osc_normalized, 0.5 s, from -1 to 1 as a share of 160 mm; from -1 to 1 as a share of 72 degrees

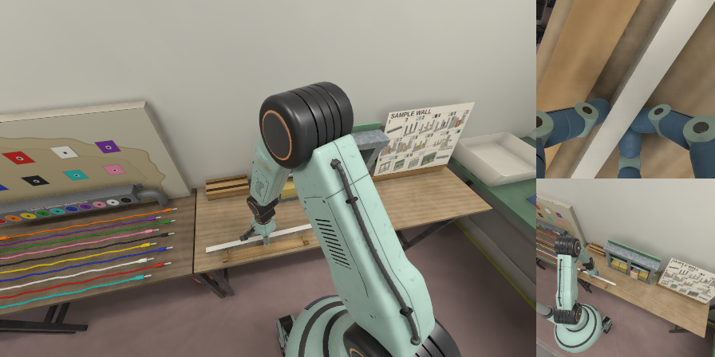R 361 145 17, 0 0 -100, 100 1 0, 12, tips 0 -22 146, 8 7 143, -6 8 144. Base. Head -12 50. Camera 45 194 759, 63 -13 -77, -21 -98 0

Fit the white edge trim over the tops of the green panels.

[0.007, -0.020, 0.236, 0.000, 0.000, 0.000, 1.00, 0.000, 0.008, -0.003, 0.018, -0.011, 0.010, -0.018, -0.012, 0.002, 0.000, 0.000, 0.000, 0.000, 0.000]
